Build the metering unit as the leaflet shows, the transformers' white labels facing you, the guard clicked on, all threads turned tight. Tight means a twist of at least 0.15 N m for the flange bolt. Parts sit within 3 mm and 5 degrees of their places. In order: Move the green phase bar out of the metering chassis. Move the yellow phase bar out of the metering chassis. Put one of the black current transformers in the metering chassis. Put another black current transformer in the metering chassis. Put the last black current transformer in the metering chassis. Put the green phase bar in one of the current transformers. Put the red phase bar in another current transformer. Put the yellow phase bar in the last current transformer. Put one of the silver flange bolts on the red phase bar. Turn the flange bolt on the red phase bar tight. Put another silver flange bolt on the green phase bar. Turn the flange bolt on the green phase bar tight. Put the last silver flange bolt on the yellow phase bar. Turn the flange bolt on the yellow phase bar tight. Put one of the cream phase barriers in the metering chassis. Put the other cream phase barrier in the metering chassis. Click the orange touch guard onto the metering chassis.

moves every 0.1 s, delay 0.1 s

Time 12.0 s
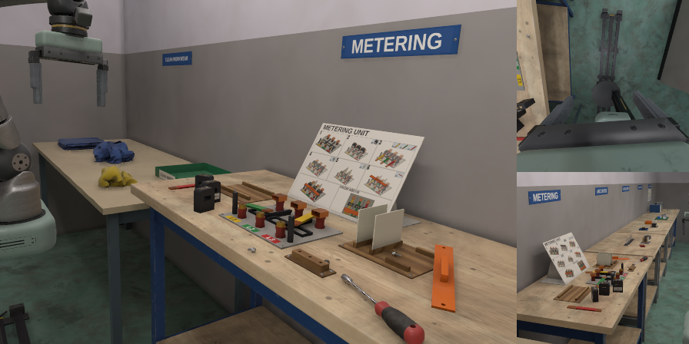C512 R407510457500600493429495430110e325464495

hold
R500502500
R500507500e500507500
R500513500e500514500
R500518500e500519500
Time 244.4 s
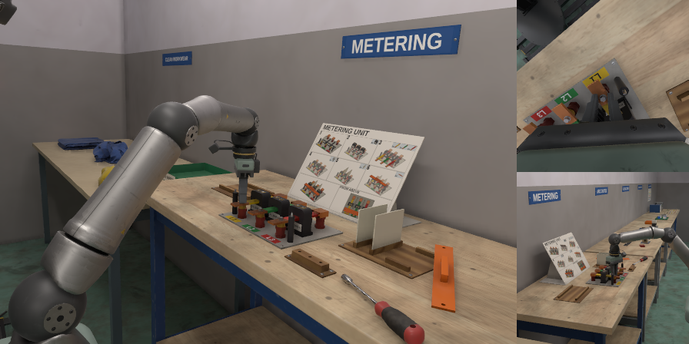C512 R492579539500600500467500594017e459518455

R500500500500444500500
R501501500500445500500
R500500500500445500500
R500500500500445500500
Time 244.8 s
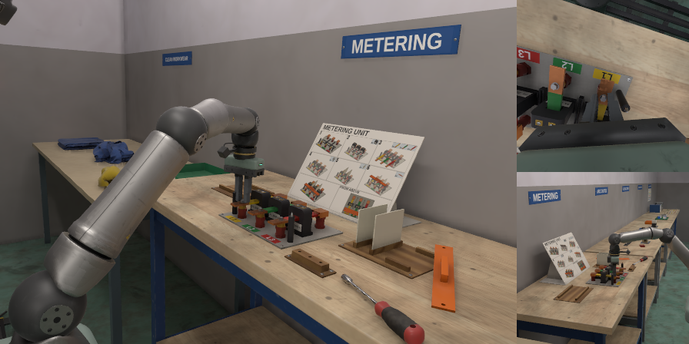C512 R492580539500600500412500547017e462520453

R500500500500445500500
R499500500500445500500e512507497
R500500500500445500500
R501500500500445500500
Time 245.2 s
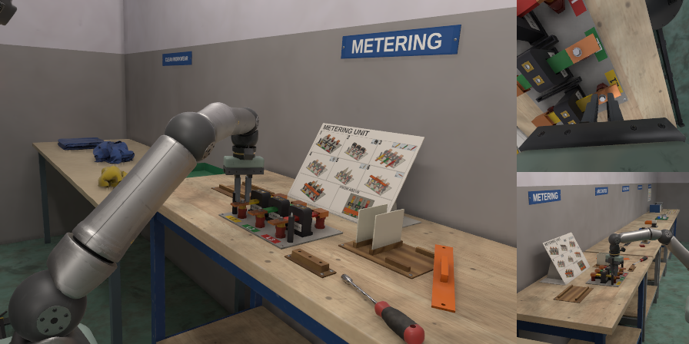C512 R492580539500600500410500456017e468523452

R500500500500444500500
R500501500500444500500
R500500500500445500500e512508497
R500500500500449500500
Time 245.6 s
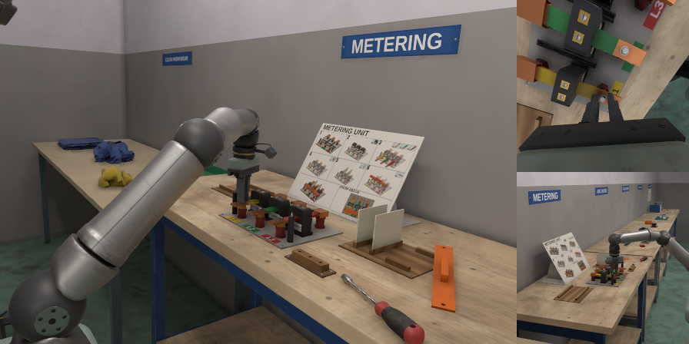C512 R492579539500600500475500403017e473526451

R500500500500456500500
R499500500500470500500
R500500500500487500500
hold
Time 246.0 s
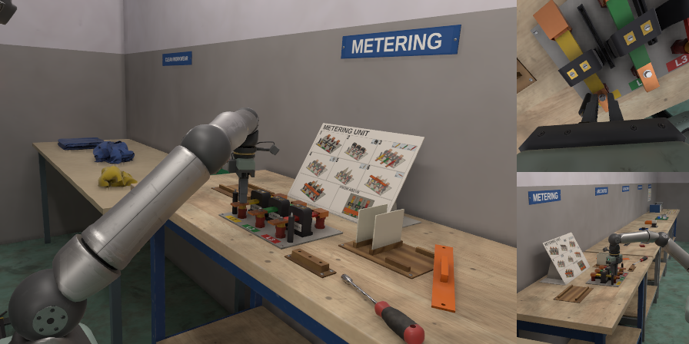C512 R492580539500600500520500402017e475528450

hold
hold
R500500500500500500483
hold
hold
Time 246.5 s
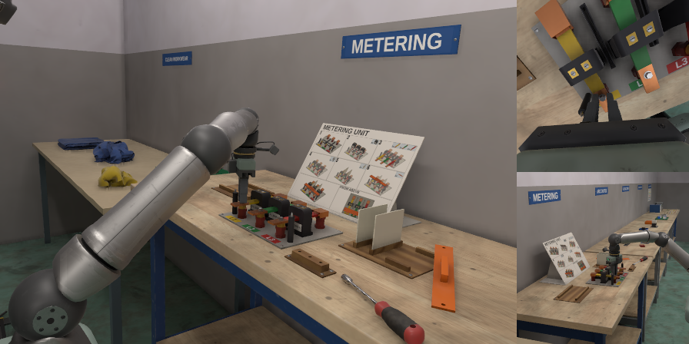C512 R492580539500600500521500402009e475528451

hold
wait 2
R500500499500516500500
R500500499500533500500
R500500499500544500500e494495500
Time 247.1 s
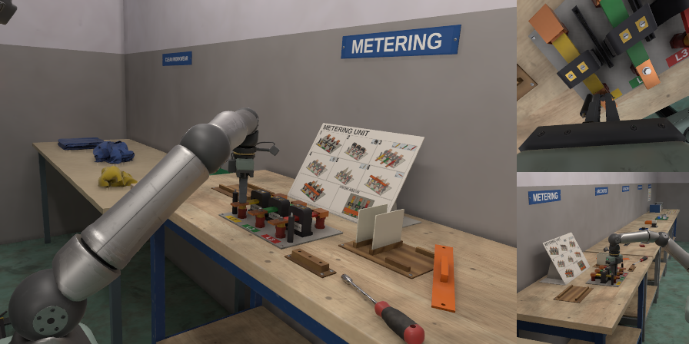C512 R492580539500600500504500400009e474528451

R500500499500551500500
R500500499500554500500
R500500499499555500500
R500500499499556500500
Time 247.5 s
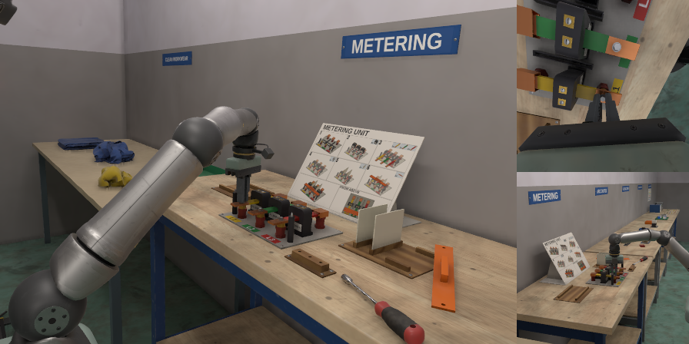C512 R492580539500600500434500425009e471525451

R500500499499556500500
R500500499500555500500e492495502
R500500499500555500500
R500500499499555500500
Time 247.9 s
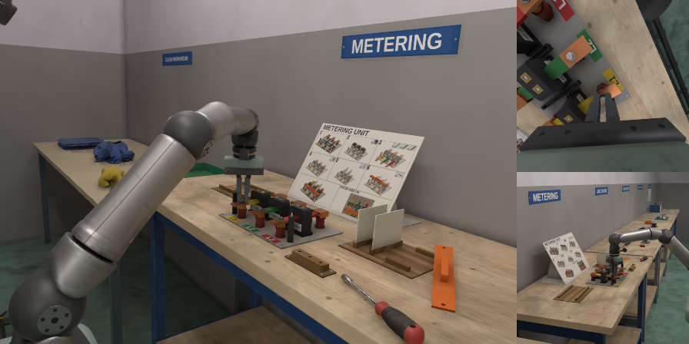C512 R492580539500600501400500500009e466522452

R500500499499555500500
R500500499500554500500
R500500499500554500500
R500500499500555500500
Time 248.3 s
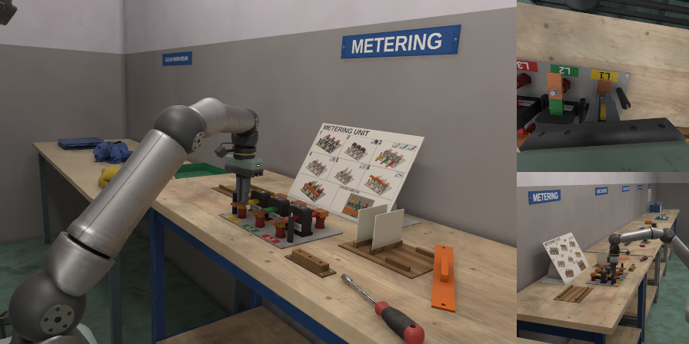C512 R492580539500600500441500581009e460519454

R500500499500555500500e493497503
R500500499500555500500
R500500499500553501500
R500500499500547501500
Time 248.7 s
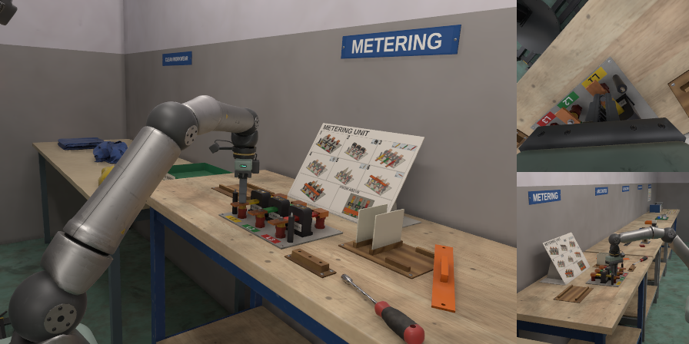C512 R492580539500600501520499598009e456518456

R500500500499540500500
R500500500499535500500
R500500500500532500500
R500500500500532500500
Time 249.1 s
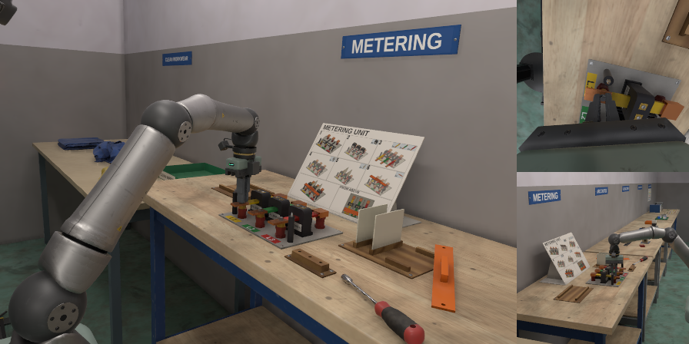C512 R492580539500600500569500572009e453517457

R500500500500532500500
R500500500500531500500
R500500500500527500500
R500500500500516500500
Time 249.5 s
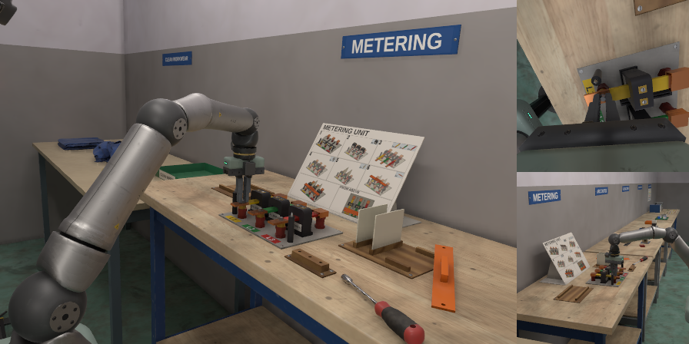C512 R492580539500600500592500539010e452517458

R500500500500506500500
hold
hold
R500500500500500500510
R500500500500500500508
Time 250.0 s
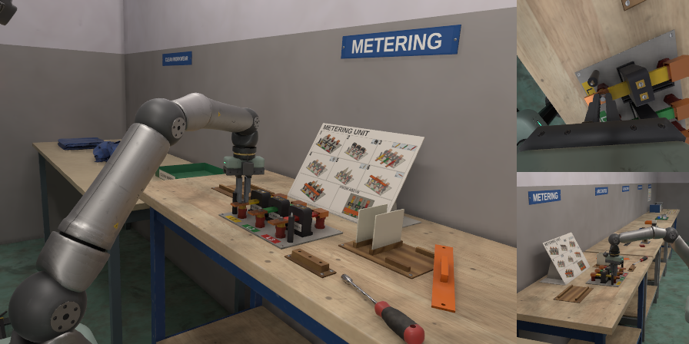C512 R492580539500600500595500531010e451517458

hold
hold
hold
hold
R500491500
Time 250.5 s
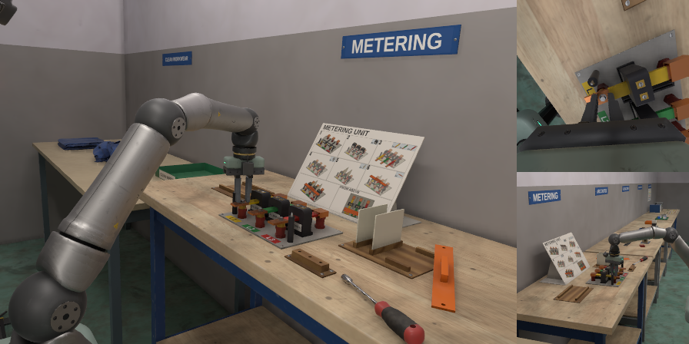C512 R492580539500600500595500531018e451517458

R502482498499499500500
R512477492497495499500
R523477485495488498500
R534476478492480496500e514507500
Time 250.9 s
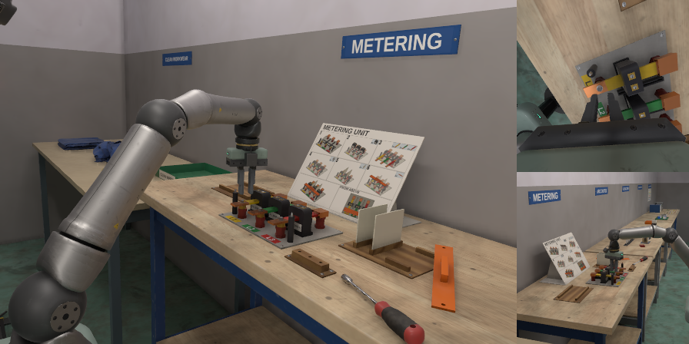C512 R496572537501600497593500536018e451517459

R541476473490474494503e515508500
R546481471489469491500
R548486471488465489500
R550491471489463486500
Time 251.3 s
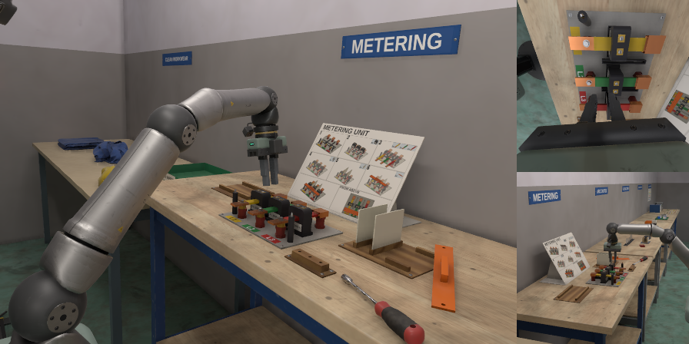C512 R517562523519597485565499576021e457519457

R551496472491462484500
R551496473493461483500
R552497475495460482500
R551498476499461482500
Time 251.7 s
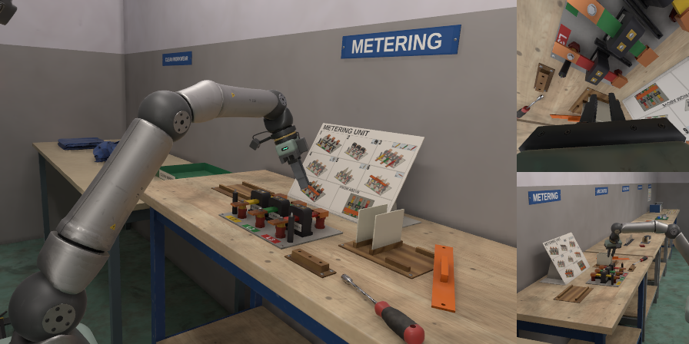C512 R540560511550587495511500599021e455510443

R549498477502463483500
R547498479503466485500
R544498479505469486500
R539498481505475489500e518502464
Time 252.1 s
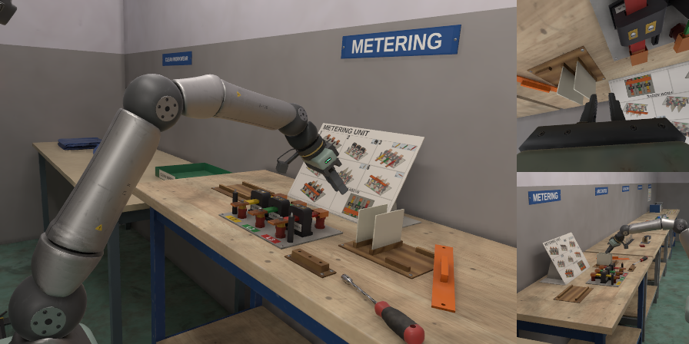C512 R559559502562575523465500594021e454506431

R532498483505482492500
R524498488504489495500
R515498491502494497500
R507499496501497499500
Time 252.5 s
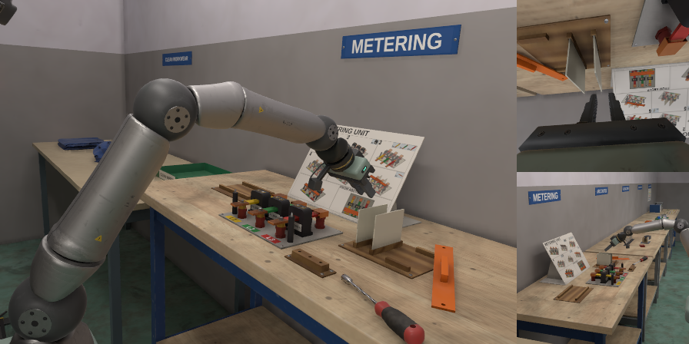C512 R572559495562566543443501582021e463508417

hold
hold
R500501500
hold
hold
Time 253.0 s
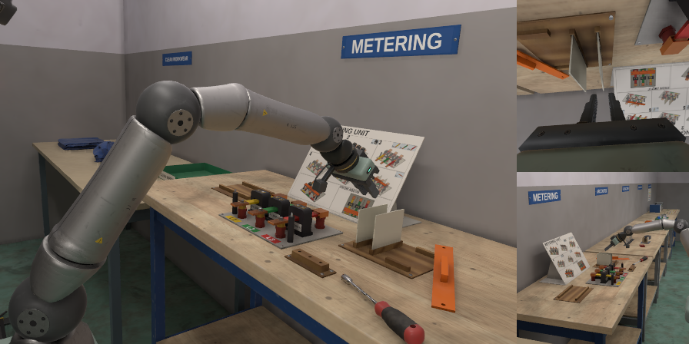C512 R572559495562566544442500581021e464508416

hold
R500501501
hold
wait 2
R503509502
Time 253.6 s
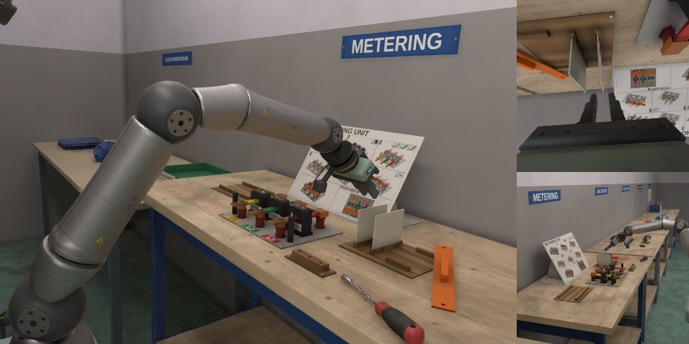C512 R572559495562566544442500582021e464508416

R506518504
R509524506500499500500
R509523506
R508520505
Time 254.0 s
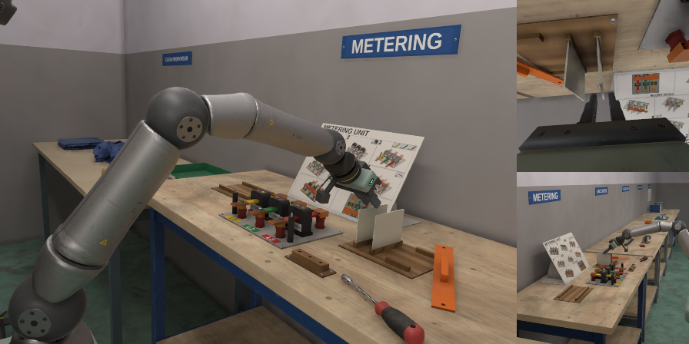C512 R576568497561566544441500581021e469512418

R505514504
R504510502
R503509502
hold
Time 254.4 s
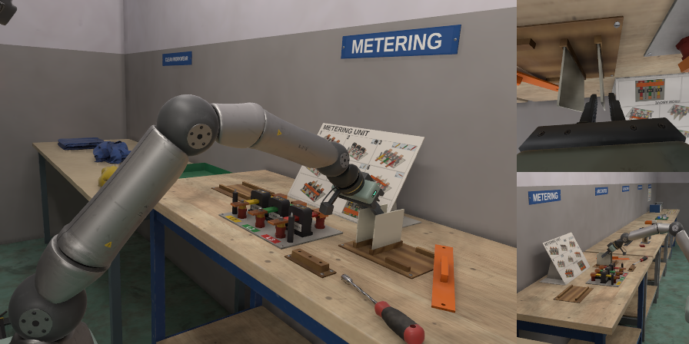C512 R578573499561565544441500581021e471514420

hold
R500500500
R500500500500500500479
R500500500
